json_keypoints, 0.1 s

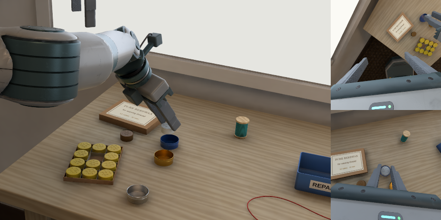R 810 -83 68, 54 18 -82, 31 -95 0, 31. L 676 178 261, 0 0 -100, 0 -100 0, 128. Camera 380 -1031 631, 36 81 -46, 92 -38 4
{"right": {"points": [745.2, -104.5, 167.0, 802.1, -59.1, 68.3, 817.8, -107.8, 68.2]}, "left": {"points": [676.4, 177.9, 381.4, 676.2, 104.0, 261.4, 676.1, 252.0, 261.5]}}

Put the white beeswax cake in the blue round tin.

{"right": {"points": [750.0, -104.3, 155.7, 808.0, -60.2, 57.4, 822.8, -106.3, 57.4]}, "left": {"points": [676.4, 177.7, 381.4, 676.3, 103.7, 261.4, 676.2, 251.7, 261.4]}}
